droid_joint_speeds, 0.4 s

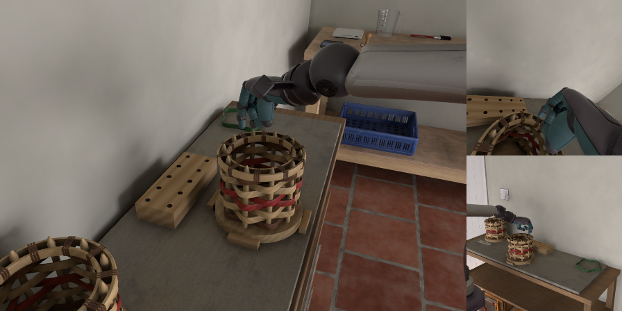R joints -75 38 -86 102 11 25 40, 599 16 197, 32 -13 -94, 74 -59 33, 0, tips 21 44 80, 21 56 126, 6 44 75, -12 48 115, -22 39 60. Torso joints 581. Base. Camera 390 637 525, 31 -80 -52, -93 -36 1

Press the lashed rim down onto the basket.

[0.07, 0.35, -0.10, -0.16, 0.07, 0.40, 0.36, 1.00, 0.000, 0.000, 0.000, 0.000, 0.000, 0.000, 0.000, 0.000, 0.000, -0.001, 0.007, 0.007, 0.000, 0.000, 0.000, 0.000, 0.000, 0.000, 0.000]
